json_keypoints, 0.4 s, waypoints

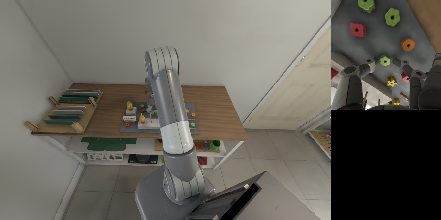R 591 -174 37, 0 0 -100, 17 -99 0, 36, tips 0 -31 176, 30 125 157, 0 29 178, -30 122 159. Base. Head -33 49. Camera 6 114 788, 55 -36 -75, -55 -84 0
{"arm": {"points": [591.3, -173.9, 157.4, 586.4, -146.6, 37.3, 595.7, -201.9, 37.4], "thumb": [0.0, -30.7, 175.7], "index": [30.3, 124.6, 157.0], "middle": [0.0, 28.7, 177.9], "ring": [-30.3, 122.0, 159.4]}, "base": [0.0, 0.0, 0.000], "head": [-0.578, 0.854]}

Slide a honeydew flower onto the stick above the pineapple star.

{"arm": {"points": [590.8, -173.6, 153.7, 586.3, -146.1, 33.6, 595.6, -201.8, 33.8], "thumb": [0.0, -30.7, 175.6], "index": [30.3, 125.0, 157.3], "middle": [0.0, 28.6, 177.8], "ring": [-30.3, 125.4, 155.9]}, "head": [-0.577, 0.854]}
